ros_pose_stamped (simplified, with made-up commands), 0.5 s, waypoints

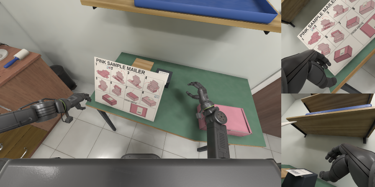R 497 -280 930, 74 52 -43, 56 -11 82, 34, tips 13 16 104, 18 63 105, 3 63 105, -11 63 102, -23 65 92. L 407 300 906, 18 -7 -98, -89 42 -19, 34, tips 13 -16 104, 18 -63 105, 3 -63 105, -10 -63 102, -23 -65 92. Base. Head 0 56. Camera 122 1 1438, 56 0 -83, 0 -100 0
right_pose: {position: {x: 0.4965, y: -0.2796, z: 0.9303}, orientation: {x: 0.540, y: 0.651, z: 0.515, w: 0.140}}
right_gripper: {position: 0.0341}
right_thumb: {thumb_x: 0.0125, thumb_y: 0.0159, thumb_z: 0.1042}
right_index: {index_x: 0.0180, index_y: 0.0626, index_z: 0.1052}
right_middle: {middle_x: 0.0032, middle_y: 0.0627, middle_z: 0.1054}
right_ring: {ring_x: -0.0108, ring_y: 0.0629, ring_z: 0.1024}
right_little: {little_x: -0.0233, little_y: 0.0650, little_z: 0.0919}
left_pose: {position: {x: 0.4069, y: 0.3003, z: 0.9060}, orientation: {x: -0.534, y: 0.840, z: -0.078, w: 0.058}}
left_gripper: {position: 0.0335}
left_thumb: {thumb_x: 0.0126, thumb_y: -0.0164, thumb_z: 0.1042}
left_index: {index_x: 0.0180, index_y: -0.0626, index_z: 0.1054}
left_middle: {middle_x: 0.0032, middle_y: -0.0625, middle_z: 0.1051}
left_ring: {ring_x: -0.0101, ring_y: -0.0628, ring_z: 0.1022}
left_little: {little_x: -0.0231, little_y: -0.0653, little_z: 0.0920}
base: {forward: 0.0000, left: 0.0000, turn_left: 0.000}
head: {pan: 0.001, tilt: 0.980}

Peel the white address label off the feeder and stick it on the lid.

right_pose: {position: {x: 0.5779, y: -0.1610, z: 0.8595}, orientation: {x: 0.596, y: 0.591, z: 0.484, w: 0.247}}
right_gripper: {position: 0.0343}
right_thumb: {thumb_x: 0.0127, thumb_y: 0.0158, thumb_z: 0.1042}
right_index: {index_x: 0.0179, index_y: 0.0627, index_z: 0.1052}
right_middle: {middle_x: 0.0033, middle_y: 0.0629, middle_z: 0.1054}
right_ring: {ring_x: -0.0108, ring_y: 0.0632, ring_z: 0.1026}
right_little: {little_x: -0.0233, little_y: 0.0652, little_z: 0.0919}
left_pose: {position: {x: 0.4072, y: 0.3009, z: 0.9056}, orientation: {x: -0.534, y: 0.840, z: -0.077, w: 0.059}}
left_gripper: {position: 0.0338}
left_thumb: {thumb_x: 0.0127, thumb_y: -0.0161, thumb_z: 0.1043}
left_index: {index_x: 0.0180, index_y: -0.0627, index_z: 0.1054}
left_middle: {middle_x: 0.0032, middle_y: -0.0629, middle_z: 0.1051}
left_ring: {ring_x: -0.0101, ring_y: -0.0627, ring_z: 0.1022}
left_little: {little_x: -0.0231, little_y: -0.0651, little_z: 0.0920}
